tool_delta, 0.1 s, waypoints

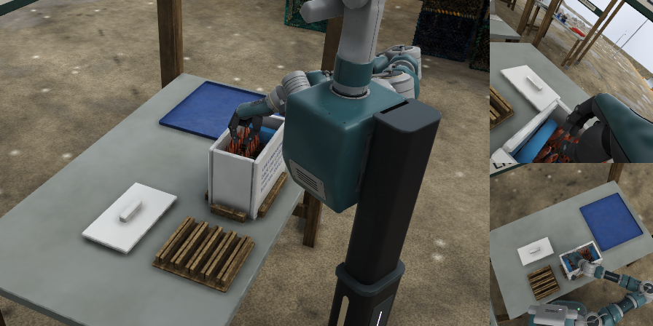R 24 828 1278, -21 98 -3, -97 -20 16, 11, tips 15 34 124, 23 60 126, 7 60 126, -10 40 66, -21 39 59. Base. Camera 1063, 2 58 81, 100 -4 0

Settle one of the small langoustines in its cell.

R506508498509513463500t500500500m500500500r500500500l501500499 B500500500
